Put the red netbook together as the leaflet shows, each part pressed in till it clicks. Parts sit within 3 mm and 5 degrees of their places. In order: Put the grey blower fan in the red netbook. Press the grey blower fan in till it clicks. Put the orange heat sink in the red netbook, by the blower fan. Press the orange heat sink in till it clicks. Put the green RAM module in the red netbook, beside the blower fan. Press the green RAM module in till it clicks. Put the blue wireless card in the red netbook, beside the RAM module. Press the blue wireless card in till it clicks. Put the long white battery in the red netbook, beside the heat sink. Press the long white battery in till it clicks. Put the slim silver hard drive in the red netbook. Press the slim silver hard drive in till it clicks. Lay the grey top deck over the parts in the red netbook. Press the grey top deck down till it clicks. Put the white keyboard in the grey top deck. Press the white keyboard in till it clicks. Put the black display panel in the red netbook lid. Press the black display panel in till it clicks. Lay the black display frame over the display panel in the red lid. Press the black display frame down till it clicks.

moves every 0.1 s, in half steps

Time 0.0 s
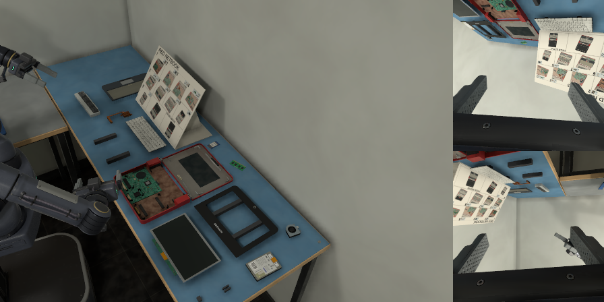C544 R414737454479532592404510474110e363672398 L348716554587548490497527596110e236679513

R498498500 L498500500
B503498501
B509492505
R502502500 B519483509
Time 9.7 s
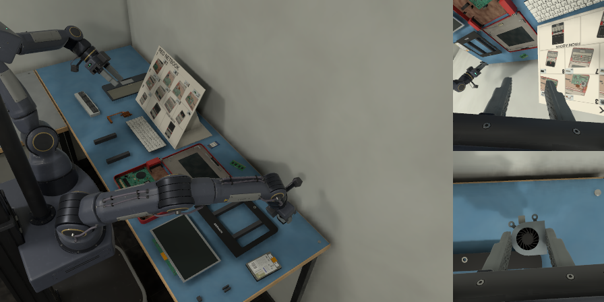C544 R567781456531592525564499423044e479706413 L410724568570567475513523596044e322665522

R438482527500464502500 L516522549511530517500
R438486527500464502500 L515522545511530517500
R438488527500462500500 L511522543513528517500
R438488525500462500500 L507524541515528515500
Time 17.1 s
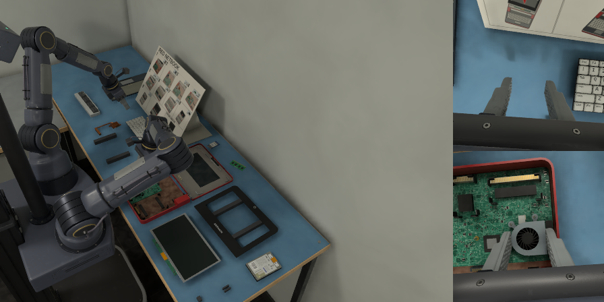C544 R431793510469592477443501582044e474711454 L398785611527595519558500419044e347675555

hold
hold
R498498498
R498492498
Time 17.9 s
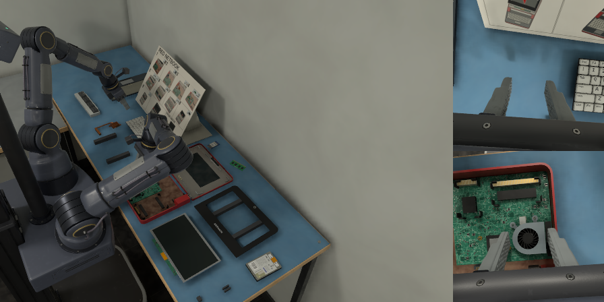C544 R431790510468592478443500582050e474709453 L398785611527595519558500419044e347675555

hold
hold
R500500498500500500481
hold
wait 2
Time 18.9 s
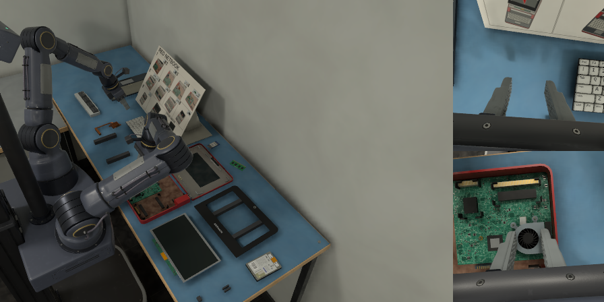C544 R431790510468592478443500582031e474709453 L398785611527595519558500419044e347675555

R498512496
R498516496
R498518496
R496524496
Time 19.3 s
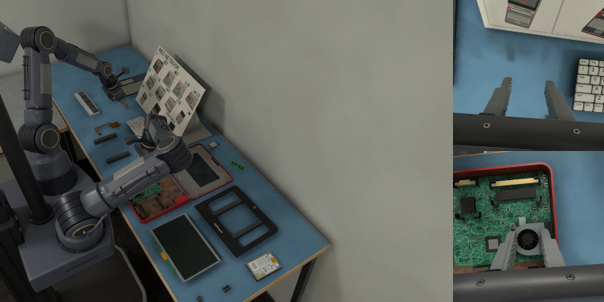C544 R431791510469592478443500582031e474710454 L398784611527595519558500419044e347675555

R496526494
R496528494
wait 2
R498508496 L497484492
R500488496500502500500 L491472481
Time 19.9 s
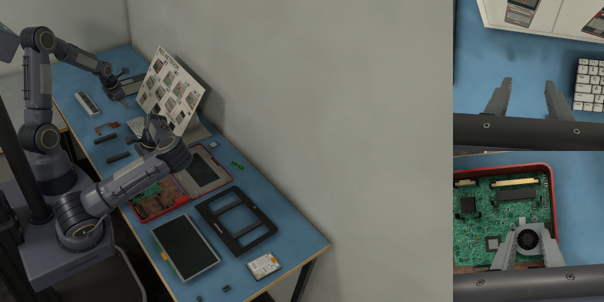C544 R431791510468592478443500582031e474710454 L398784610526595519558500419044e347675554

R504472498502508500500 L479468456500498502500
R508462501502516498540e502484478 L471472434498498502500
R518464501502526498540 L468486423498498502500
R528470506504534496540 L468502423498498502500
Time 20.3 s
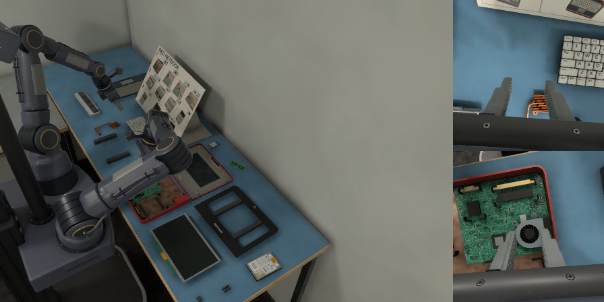C544 R433785511467593483453500588038e474706449 L393779598525595518559500419044e341669544

R535476509506538494540 L477516440498498502500
R540482507506536494529 L487522463
R544486507507536492500 L497522482
R545488509507536490500 L501520492
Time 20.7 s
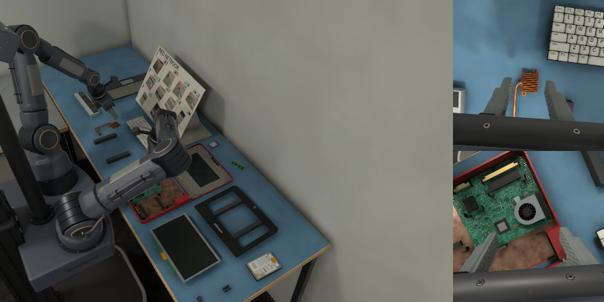C544 R442781513468595496480497598082e474701441 L390783589524595518560499420044e340668541

R543490509507536490500 L500510498
R543490509509536491500
R544492507509536491500
R546492508509536491500 L500500498
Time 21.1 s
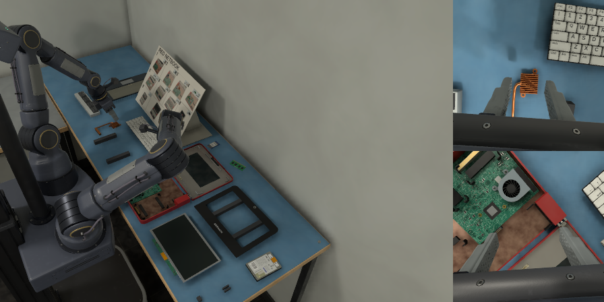C544 R451779515476597510507492599082e472696436 L390784589524595517560499420044e340668542

R546494508507536490500
R546494508507536490500
R544496507507536490500
R546496506505536492500
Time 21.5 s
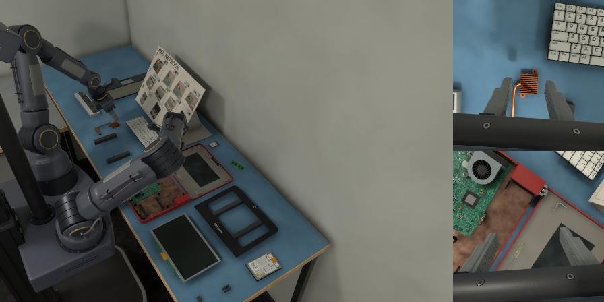C544 R462778517487597520533485593082e469692432 L390785589524595517560499420044e341668543

R546494506504536494500
R546496508504538496500
R546496508504538498500
R546496506504536498500
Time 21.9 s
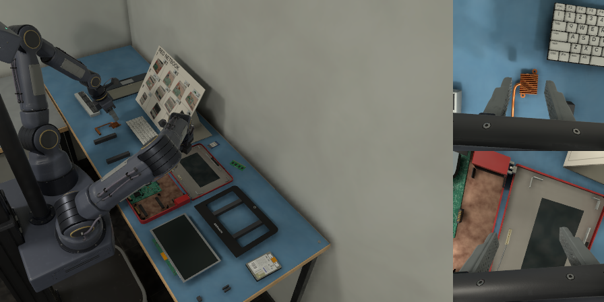C544 R472777519496597525558482580082e468690432 L390785589524595517560499420044e341668543

R546498504504538500500
R546498506504538502500
R546498508504538504500
R546498506506536506500e510512503
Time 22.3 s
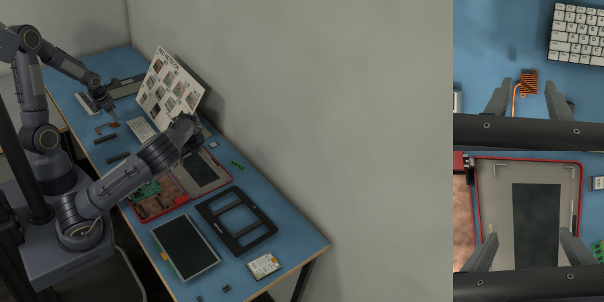C544 R482777521502596528578481559082e467689433 L390785589524595517560499420044e341668543

R544498505505536508500
R546500504503536508500
R546500506503536508500
R544500505505536510500
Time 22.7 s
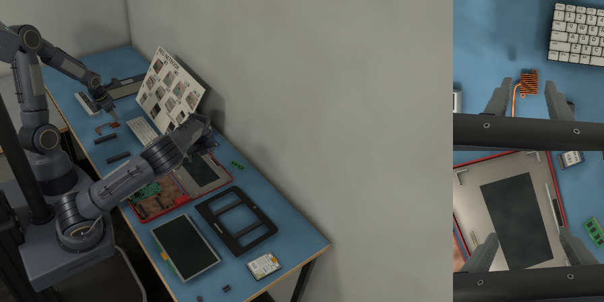C544 R493777522504595530593485535082e469692435 L390785589524595517560499420044e341668543

R546500506505536510500
R546502506505536508500
R546502508505536508500
R546502508505536508500
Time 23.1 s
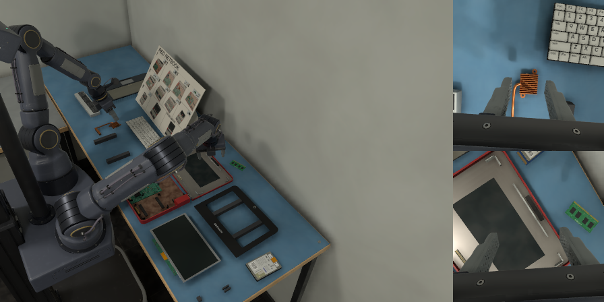C544 R503777524505594533599492507082e471695437 L390785589524595517560499420044e341668543

R548502506506538506500
R548504506506536506500
R548506508504536506500
R548506506502538504500
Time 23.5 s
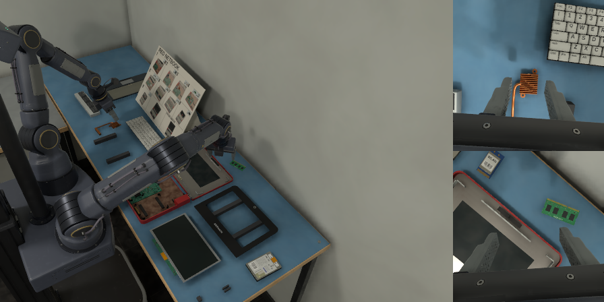C544 R514779526509594534598498479082e472698441 L390785589524595518560499420044e341668543

R546506506502538502500
R546508506502536500500
R544514507502536500500
R538516507502534500500
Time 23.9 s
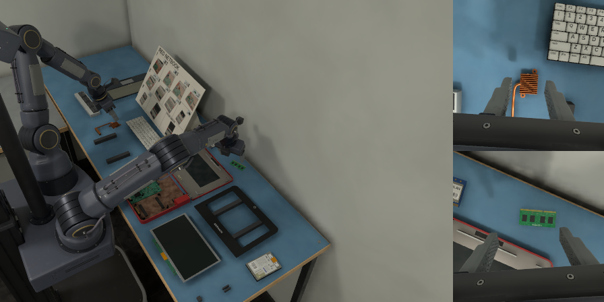C544 R524781528517593531588500452082e472702447 L390785589524595518560499420044e341668543

R524516506500524500500
R514516503500516500500
R506510502
hold
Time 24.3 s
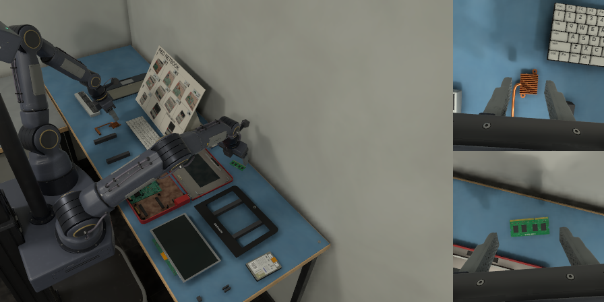C544 R528785529521594529580500441082e472705451 L390785589524595517560499420044e341668543

hold
hold
hold
L502510500500498500500
L506526502498496502500
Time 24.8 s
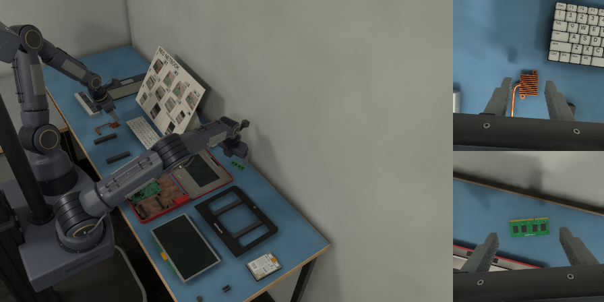C544 R528785529521593529581500441082e472705451 L390786589524596517561499421044e341669543

L510538503
L510544503500498500500
L508536505
L504522502
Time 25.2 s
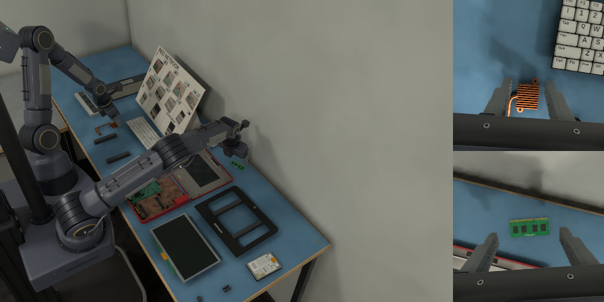C544 R528785529521593529581500441082e472705451 L392795591523596517562499421044e347673550

L500508500
hold
hold
L500498498500500500479
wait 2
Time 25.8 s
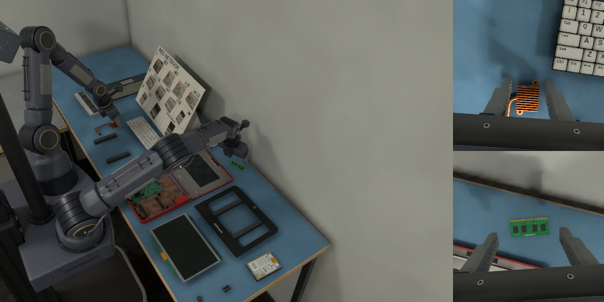C544 R528785529521593529581500441082e472705451 L393796591523596517562499421044e348673551

hold
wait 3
L498498498500500500493
hold
hold
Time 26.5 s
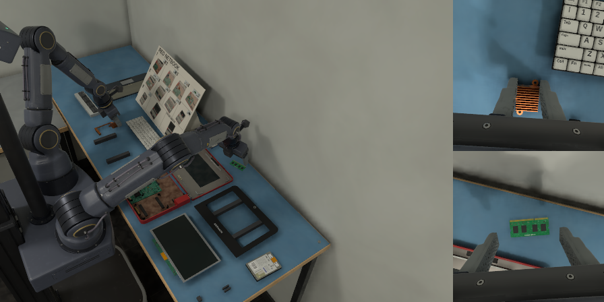C544 R528785529521593529581500441082e472705451 L392796591523596517562499421029e348673551

L500478498
L500458498
R498498496 L502452494500504500500
L505456488500510500500
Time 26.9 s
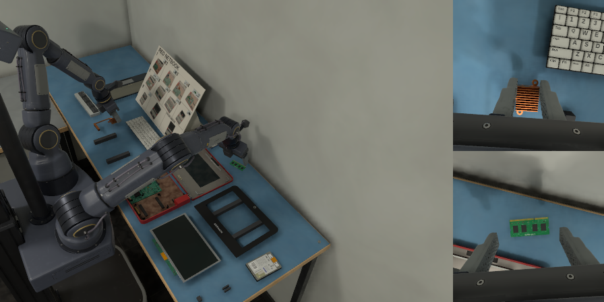C544 R528785529521593529581500441082e472705451 L393788590523596517560499420029e345670547

L514460471500518500500
L526462454500526500500
L535466434500532500500
L540472423500536500500
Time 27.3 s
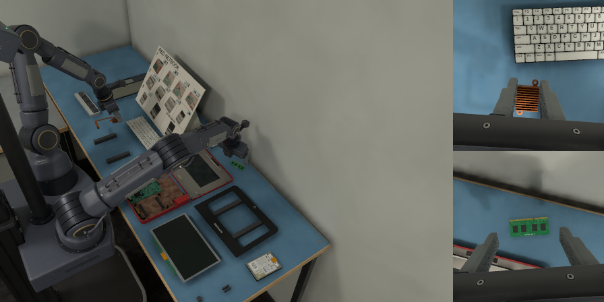C544 R528785529521593529581500441082e472705451 L399780579526596512542499409029e340667540

L544478417500538500500
L544482419500538500500
L542486417500538500500
L540490421498538500500
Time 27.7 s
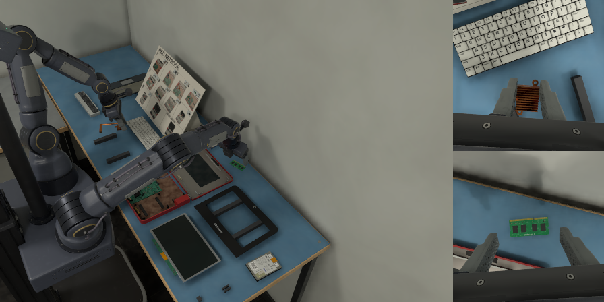C544 R528785529521593529581500441082e472705451 L409777561528596504515500401029e340666537

L540492421498538500500
L540494421500538500500
L540496421500538500500
L540498423498538500500
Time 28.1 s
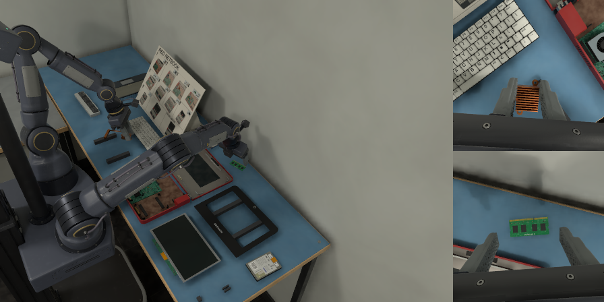C544 R528785529521593529581500441082e472705451 L418776544528596495485499401029e344666539

L540498423498538498500
L538500423500536500500
L538502421500538500500
L540504423500538500500
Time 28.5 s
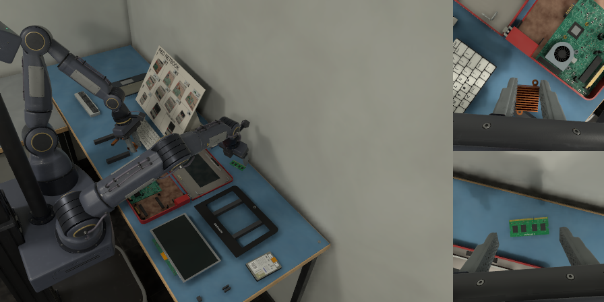C544 R528785529521593529581500441082e472705451 L427777527525596487457499410029e353668541

L540506423500538500500
L540510419498538500500
L540512419498538498500
L538518419500536498500
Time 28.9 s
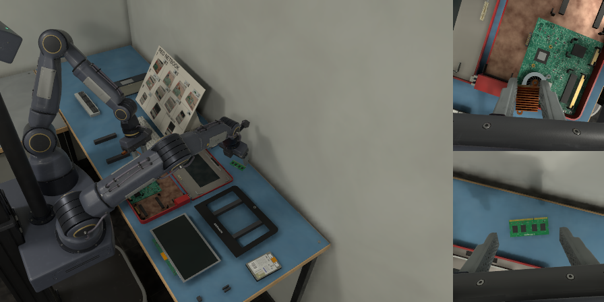C544 R528785529521593529581500441082e472705451 L436779510520596480433499426029e367671543

L536526425500536500500
L533534432500534500500
L521536456500524500500
L508534479500514498500
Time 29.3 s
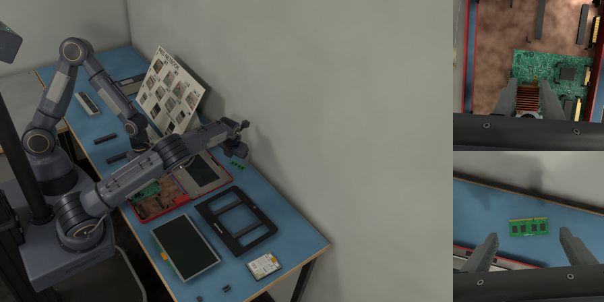C544 R528785529521593529581500441082e472705451 L442787497515596476419499442029e383677542

L500520494
hold
L498498502500500500500
hold
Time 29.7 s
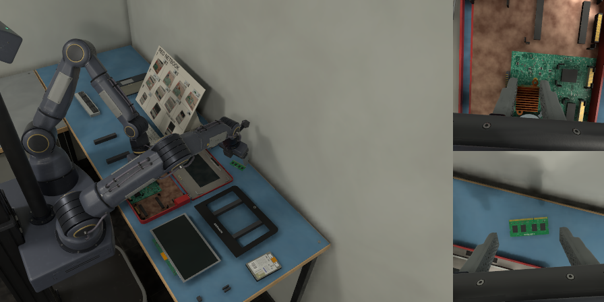C544 R528785529521593529581500441082e472705451 L443789497516596476418499443029e386678542

L498498500
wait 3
R498498500 L496498502
hold
hold
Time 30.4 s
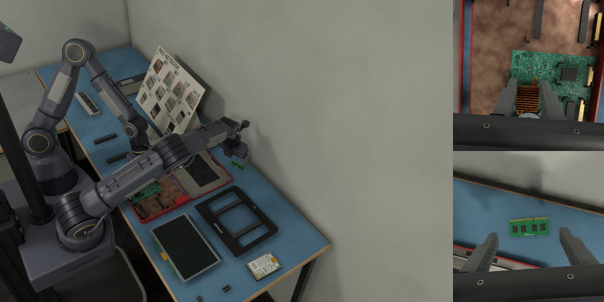C544 R528785529521593529581500441082e472705451 L442789497516596476418499443029e385678542

hold
L498502496
L498506494502500502500
L498514496
L498518498
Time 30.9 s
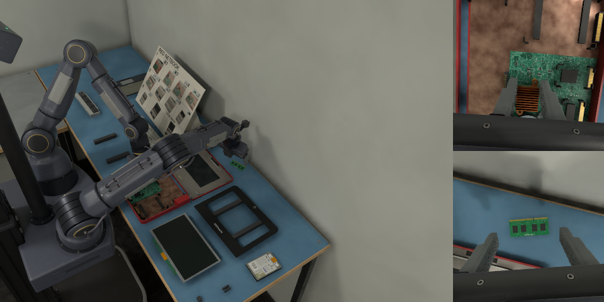C544 R528785529521593529581500441082e472705451 L442791497514596477418499443029e387679541

L498516498
L498510500
L498506500
L498502500500500500510
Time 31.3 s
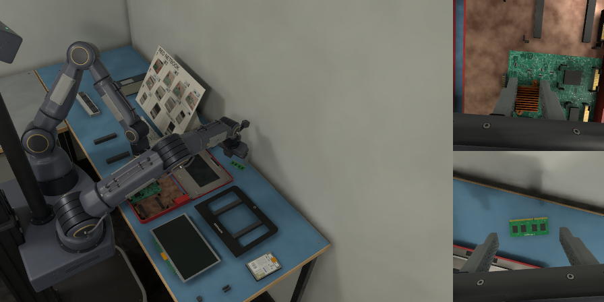C544 R528785529521593529581500441082e472705451 L442793497515596477418499443029e389680541

L498500500500500500507
hold
hold
hold
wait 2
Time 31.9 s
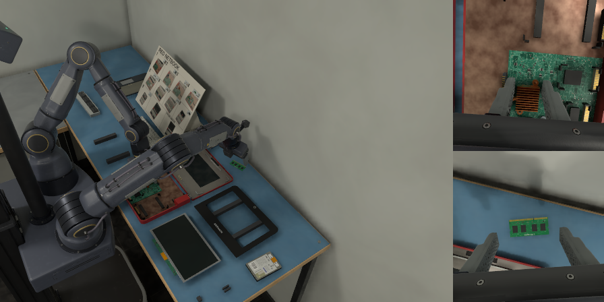C544 R528785529521593529581500441082e472705451 L442793497515596476418498443036e389680541

hold
L498496498
L498488498
L498480500
L496480504500500498500
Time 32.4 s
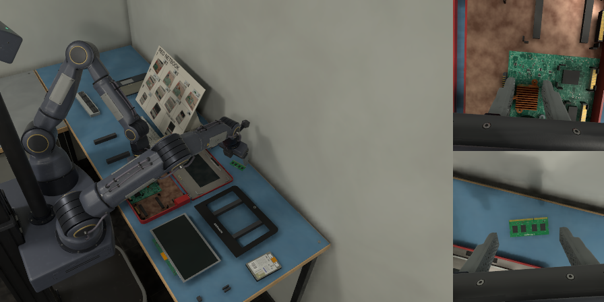C544 R528785529521593529581500441082e472705451 L442791497515596477418499443036e388679541

L494486506
L496492504
L498498502
hold
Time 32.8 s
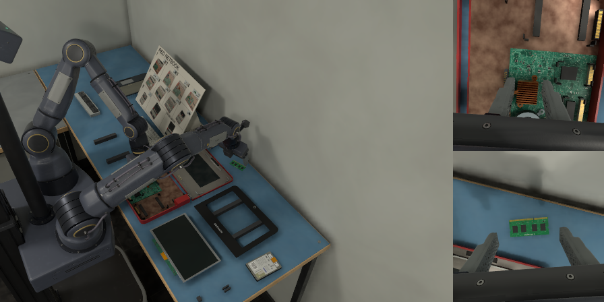C544 R528785529521593529581500441082e472705451 L442790498515596477418499443036e386678542

L498500500500500500476
hold
hold
hold
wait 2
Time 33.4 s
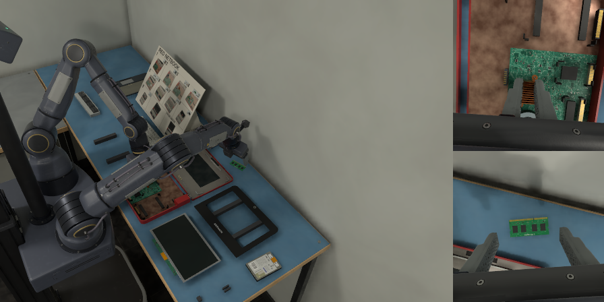C544 R528785529521593529581500441082e472705451 L442790498515596477418499443012e386678542

hold
L498506500
L498514500
L498518498
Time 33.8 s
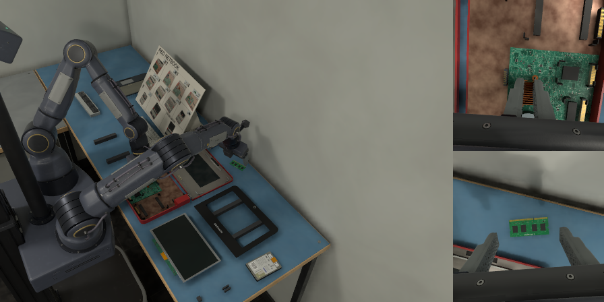C544 R528785529521593529581500441082e472705451 L442791498515596477418499443012e387679542

L500518496
L500524496500500500500
L500528496
L500530496
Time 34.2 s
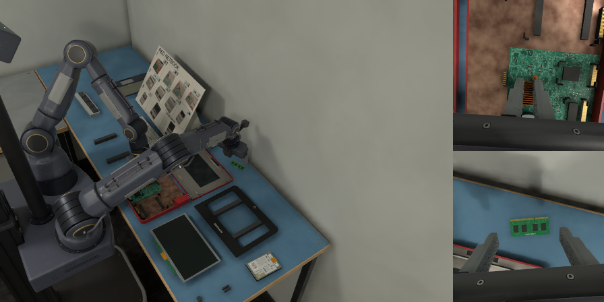C544 R528785529521593529581500441082e472705452 L442791498516596477418500443012e387679541

hold
hold
R504512502 L500514498
R506524504 L498498500
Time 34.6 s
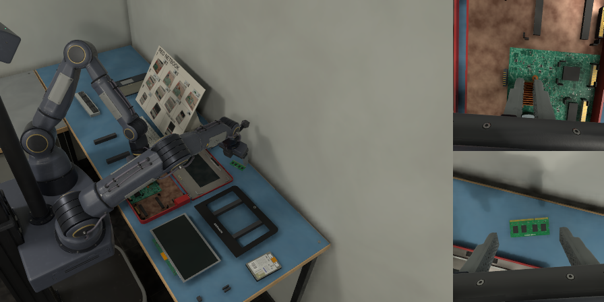C544 R528786529521593529581500441082e473706452 L442791498515596477418500443012e387679541

R508536507 L498484500
R505540510500502498500 L498474498
R503534508 L498478498
R502520506
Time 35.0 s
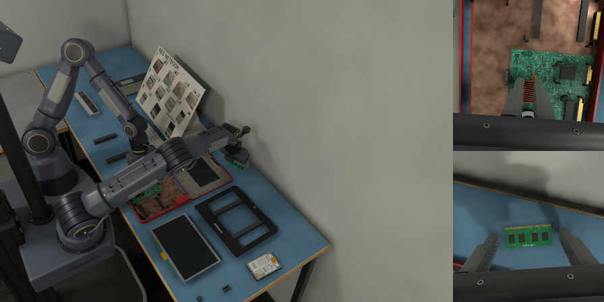C544 R530794531522593529580500440082e474711455 L442788498515596477418499443012e384678542

R502510502
hold
hold
R498500500500500500479
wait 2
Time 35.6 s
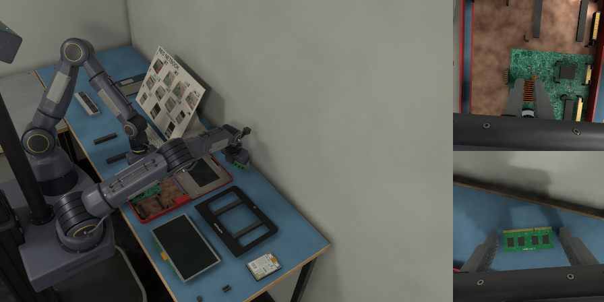C544 R531796531521593529580500440082e474713456 L442788498515596477418499443012e384678542

hold
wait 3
R498500500500500500493
R498500500500500500504
hold
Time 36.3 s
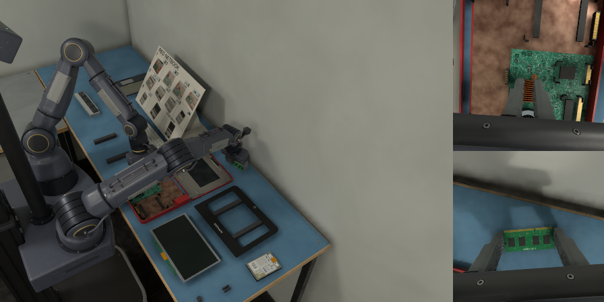C544 R531796531521593529580500440066e474713456 L442788498515596477418499443012e384678542

hold
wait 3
R496478500 L498484502
R496460500500496500500 L498470504500496500532
R492452497500490498500 L497466514500490498500
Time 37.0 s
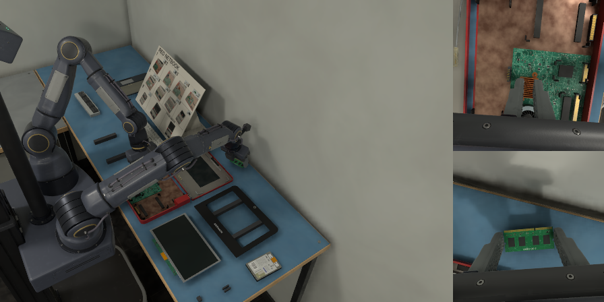C544 R530790532521593529582500442066e474711455 L442784499516596477419500441012e382676542

R486460495500486500500 L498468530500484498500
R478466494500478500500e504486474 L496470554502476496500
R466470493500470500500e506486470 L496470578502468496500
R455472489500468500500 L495476586502466496500
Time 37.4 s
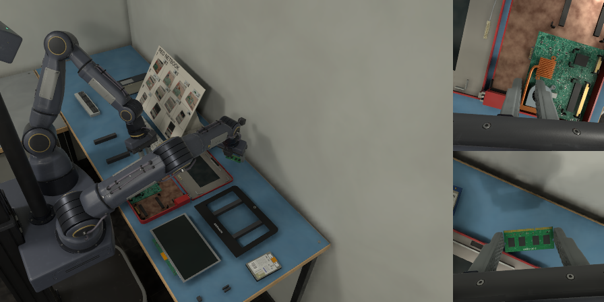C544 R524783530515593532591500458066e474706450 L441777512523596482432502426025e371672543

R447476486500464500500 L493482590502464494500
R443480486500462500500 L493484592502462496500
R443484486500462502500 L493486592500462498500
R441486485500462502500 L493490594496464498500
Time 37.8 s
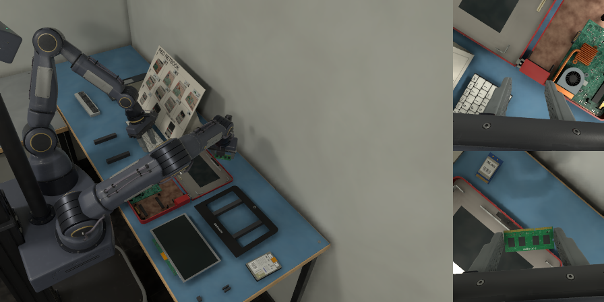C544 R512779527505593535599500486066e473701442 L440774532529595489456504410044e362670544

R441488485500464500500 L493494594494464498500
R441490485500464500500 L493496594494464498500
R443492484500462500500 L493498590496468498500
R443492486500462500500 L495504568498474498500
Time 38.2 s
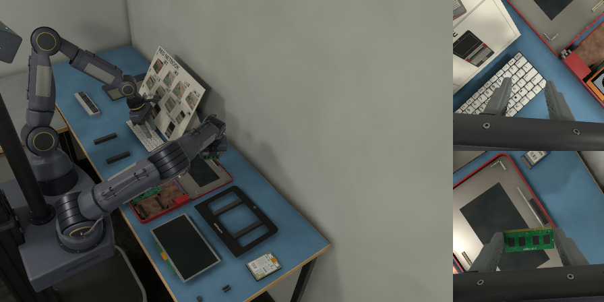C544 R500778524496593536599499514066e473698435 L438774553533594493480500402044e357671547

R443492484500462502500 L495508540498484498500
R443494484500462502500 L497504518500492500500
R445494484500464500500
R443496484500464500500
